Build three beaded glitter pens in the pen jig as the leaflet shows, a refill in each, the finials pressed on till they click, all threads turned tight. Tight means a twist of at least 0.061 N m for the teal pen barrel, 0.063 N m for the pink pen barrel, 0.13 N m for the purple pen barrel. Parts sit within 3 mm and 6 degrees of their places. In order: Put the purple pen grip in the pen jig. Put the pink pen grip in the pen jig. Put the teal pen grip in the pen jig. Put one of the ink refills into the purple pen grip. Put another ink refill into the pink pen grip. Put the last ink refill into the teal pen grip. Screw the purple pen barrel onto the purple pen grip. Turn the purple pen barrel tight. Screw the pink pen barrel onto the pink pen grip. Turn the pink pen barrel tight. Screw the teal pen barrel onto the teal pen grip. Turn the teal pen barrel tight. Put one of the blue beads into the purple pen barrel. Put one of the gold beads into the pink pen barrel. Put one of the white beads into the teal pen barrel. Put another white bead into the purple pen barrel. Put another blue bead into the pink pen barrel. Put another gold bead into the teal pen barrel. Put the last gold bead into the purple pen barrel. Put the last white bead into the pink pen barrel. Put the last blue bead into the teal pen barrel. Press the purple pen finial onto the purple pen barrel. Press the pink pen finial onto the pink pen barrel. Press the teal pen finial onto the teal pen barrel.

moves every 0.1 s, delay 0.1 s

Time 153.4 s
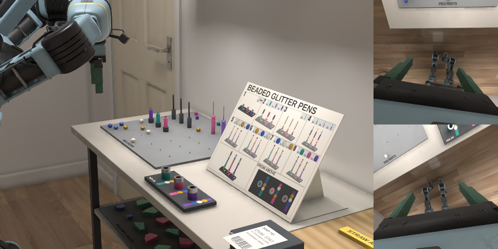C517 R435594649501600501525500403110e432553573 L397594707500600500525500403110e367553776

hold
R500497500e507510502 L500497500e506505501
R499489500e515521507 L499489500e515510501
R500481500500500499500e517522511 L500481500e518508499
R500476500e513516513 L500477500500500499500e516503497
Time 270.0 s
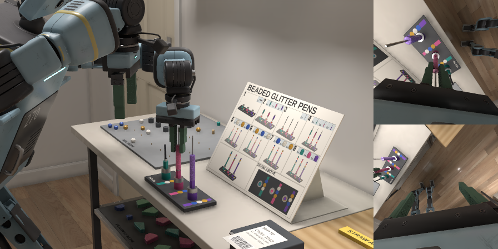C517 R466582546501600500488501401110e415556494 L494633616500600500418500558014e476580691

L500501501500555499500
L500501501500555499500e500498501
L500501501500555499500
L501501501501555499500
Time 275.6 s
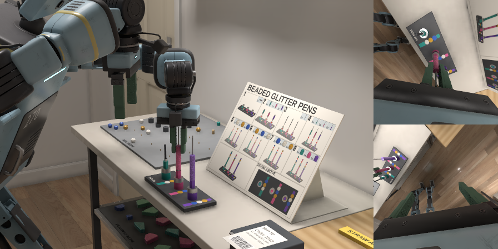C517 R466582546501600500488501401110e415556494 L494634616500600500593500464014e476581691

L500500500500554500500
L500500500500555500500
L500500500500556499500e500499500
L500500500500556499500
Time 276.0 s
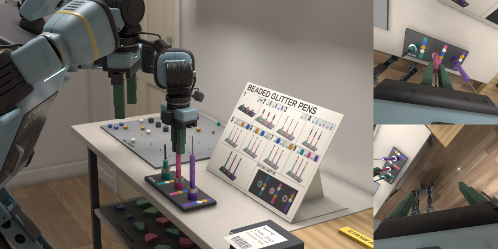C517 R466582546501600500488501401110e415556494 L494634616500600500538500408014e476581691

L501500500500556500500
L501500500500555500500e500498500
L501500500500555499500
L500500500500556499500
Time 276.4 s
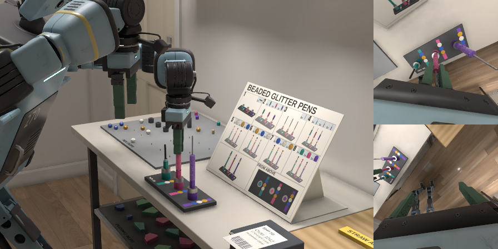C517 R466582546501600500488501401110e415556494 L494634616500600500459500409014e476580691

L500500500500556499500e500499500
L500500500500555500500
L500500500500555500500
L500500500500556499500e500498501
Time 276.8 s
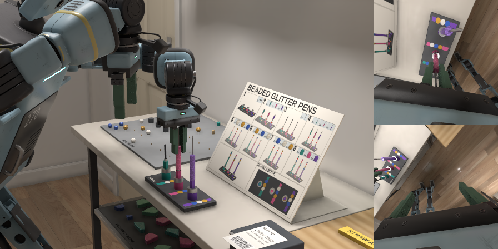C517 R466582546501600500488501401110e415556494 L494634616499600500405500468014e476580691

L500500500500556499500
L501500500500555500500
L501500500500555500500e500499500
L501500500500555499500
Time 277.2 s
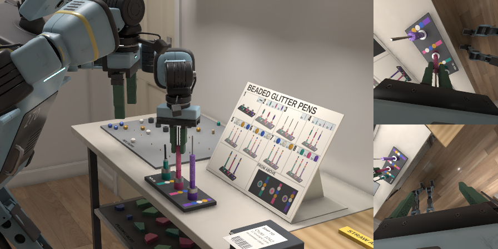C517 R466582546501600500488501401110e415556494 L494634616499600500412499547014e476580691

L500500500500556499500
L500500500500556499500e500499501
L500500500499556499500
L501500500499555499500
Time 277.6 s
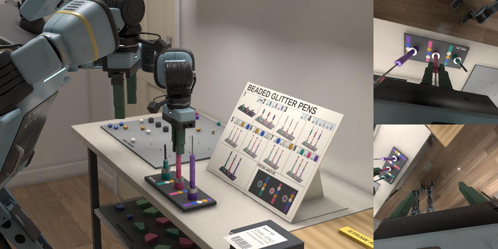C517 R466582546501600500488501401110e415556494 L494634616500600500474500597014e476580691

L501500500500555499500e500498500
L501500500500556499500
L500500500500556500500
L500500500500555500500e500499500
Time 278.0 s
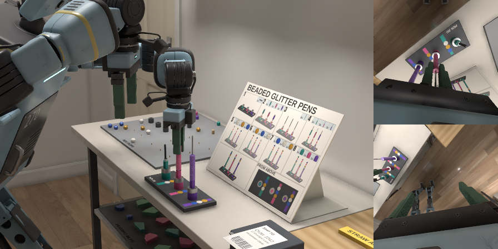C517 R466582546501600501488501401110e415556494 L494634616500600500553500585014e476580691

L500500500500555499500
L500500500500544499500
L500500500500522500500
hold
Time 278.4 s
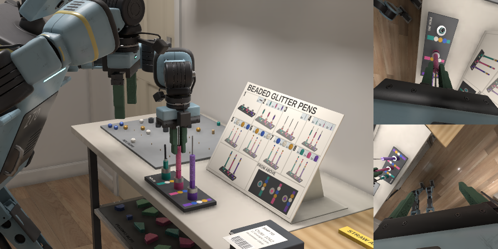C517 R466582546501600500488501401110e415556494 L494634616500600500591500541014e476580691

hold
L500500500500500500511
hold
hold
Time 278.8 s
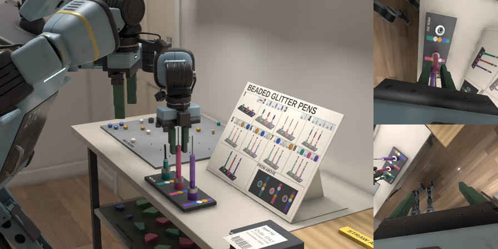C517 R466582546501600500488501401110e415556494 L494634616500600500592500540025e476580691

hold
L500500500500496500500
L500500500500477500500e500497500
L500500500500457500500
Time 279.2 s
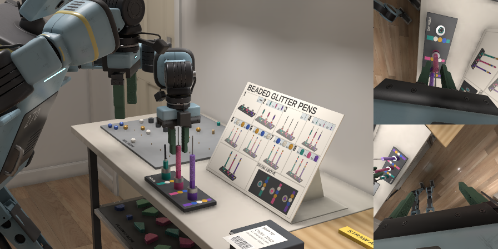C517 R466582546501600500488501401110e415556494 L494634616500600500585500552025e476579691

L500500500500447500500
L500500500500445500500
L500500500500444500500e500498500
L500500500500444501500
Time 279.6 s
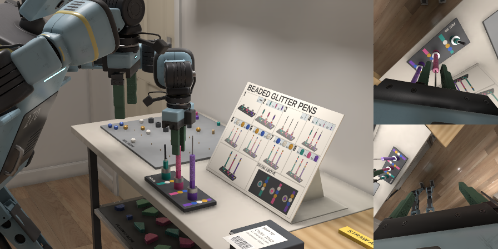C517 R466582546501600500488501401110e415556494 L494634616500600500522500598025e476580691

L500500500500445501500
L500500500500445500500e500500500
L500500500500444500500
L500500500500444500500
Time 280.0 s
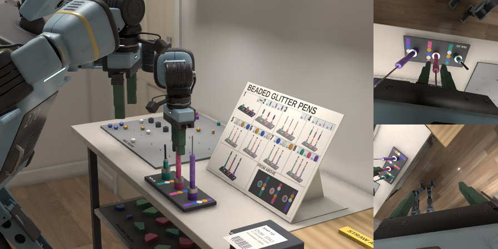C517 R466582546501600500488501401110e415556494 L494634616500600500444500583025e476580691

L500501500500445501500e500500499
L500500500500445501500
L500499500500444500500
L500500500500444500500e500500501
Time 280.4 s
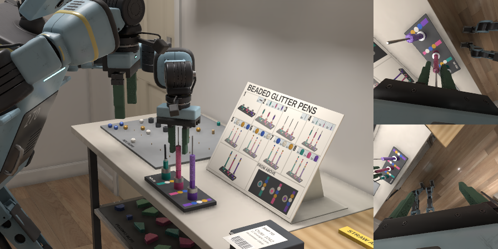C517 R466582546501600500488501401110e415556494 L494634616500600500401500515025e476580691

L500500500500445501500
L500500500500445501500
L500500500500445501500e500499499
L500500500500445500500
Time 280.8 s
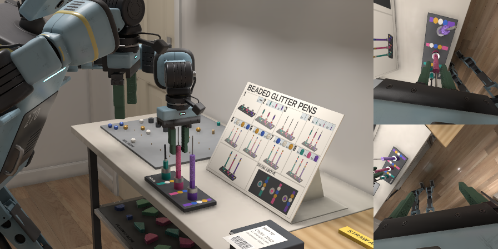C517 R466582546501600501488501401110e415556494 L494634616500600500421500439025e476580691

L500500500500444500500
L500501500500444500500e500501500
L500499500500445500500
L500499500500445501500
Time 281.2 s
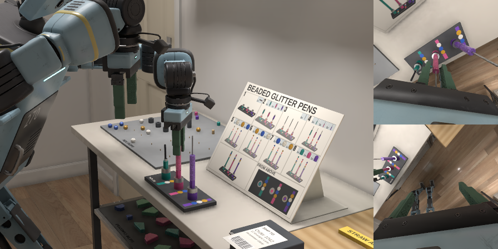C517 R466582546501600500488501401110e415556494 L494634616500600500491500400025e476580691

L500500500500444501500e500500500
L500500500500444500500
L500500500500445500500
L500500500500445500500e500500501
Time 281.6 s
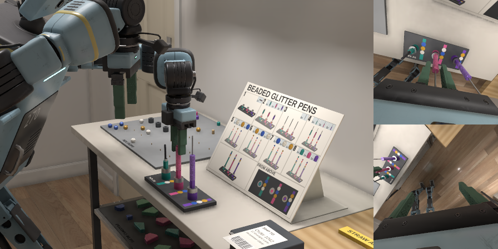C517 R466582546501600500488501401110e415556494 L494634616500600500566500425025e476581691

L500500500500444500500
L500500500500448500500
L500500500500467500500
hold
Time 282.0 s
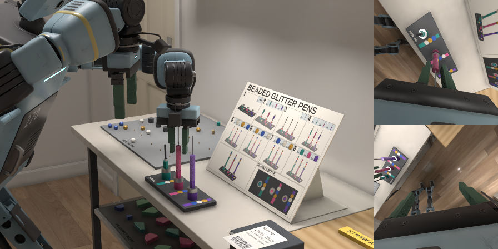C517 R466582546501600500488501401110e415556494 L494634616500600500599500484025e476581691

hold
L500500500500500500485
hold
hold
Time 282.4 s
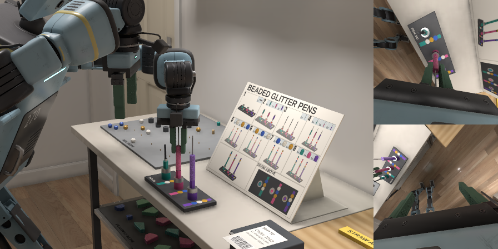C517 R466582546501600500488501401110e415556494 L494634616500600500599500486014e476581691

hold
L500500500500504500500
L500500500500523500500e500497501
L500500500500543500500
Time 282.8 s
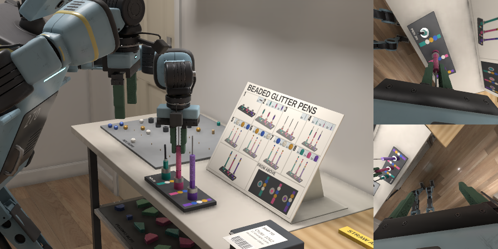C517 R466582546501600500488501401110e415556494 L494634616500600500596500472014e476581691

L500500500500553500500
L500500500500555500500e500498500
L500500500500556500500
L500500500500556500500
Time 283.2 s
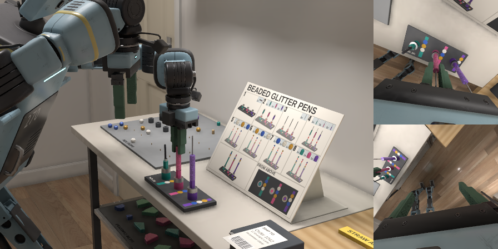C517 R466582546501600500488501401110e415556494 L494634616500600500547500412014e476581691

L500500500500555500500e500498500
L500500500500555499500
L500500500500556499500
L500500500500556500500
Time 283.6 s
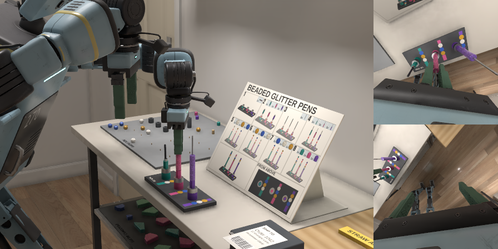C517 R466582546501600500488501401110e415556494 L494634616500600500468500405014e476581691

L501500500500555500500e500498500
L500500500500555500500
L500500500500556499500
L500500500500556499500e500498500
